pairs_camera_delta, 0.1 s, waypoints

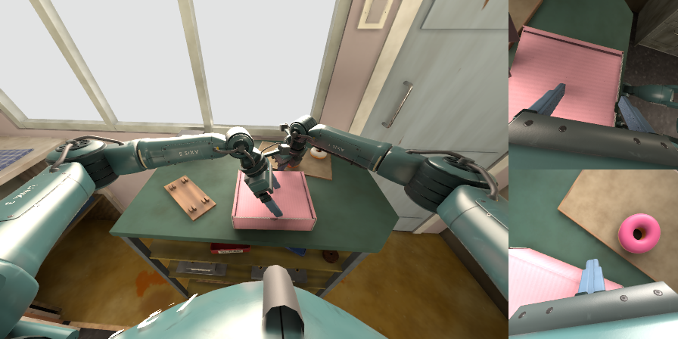R 103 -5 651, -17 52 83, 85 -35 39, 0. L 67 84 501, 49 71 51, -6 61 -79, 98. Base. Head 6 41. Camera 481, 0 -75 -66

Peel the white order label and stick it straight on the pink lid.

R: position x=+0 y=-20 z=-18 rotation rx=+0.2 ry=+0.1 rz=+0.1 | L: position x=-4 y=-24 z=-17 rotation rx=-0.1 ry=+0.1 rz=+0.0 grip=-40 | base forward=+0 left=+0 turn_left=+0.0 | head pan=-0.1 tilt=+0.0
